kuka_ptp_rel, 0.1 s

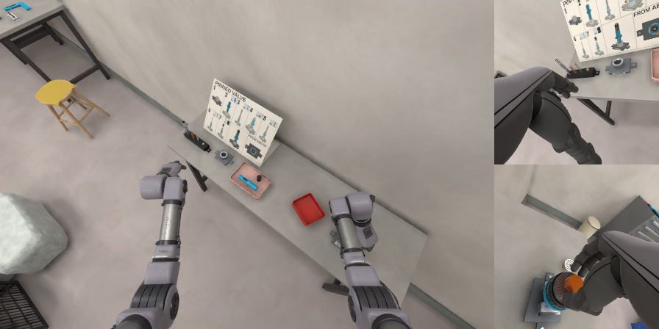R joints 11 12 60 -9 -102 146, 330 -454 137, 0 0 -100, -87 -49 0, 35, tips 15 22 124, 23 72 125, 5 71 125, -11 40 66, -27 38 60. L joints 15 -1 76 -1 -54 0, 571 262 217, 0 0 -100, -100 0 0, 96, tips 15 12 123, 26 -105 124, 5 -106 125, -16 -106 122, -40 -102 103. Torso joints 741. Base. Camera 223 -2 1034, 45 -2 -89, -4 -100 0

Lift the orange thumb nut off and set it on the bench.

R: PTP_REL {A1 0.05, A2 0.03, A3 -0.02, A4 -0.07, A5 0.03, A6 -0.14}
R: GRIP(23.3)
R: SET_thumb({thumb_x 0.0, thumb_y 3.3, thumb_z 0.0})
R: SET_index({index_x -0.5, index_y -3.6, index_z 0.0})
R: SET_middle({middle_x 0.0, middle_y -1.3, middle_z 0.0})
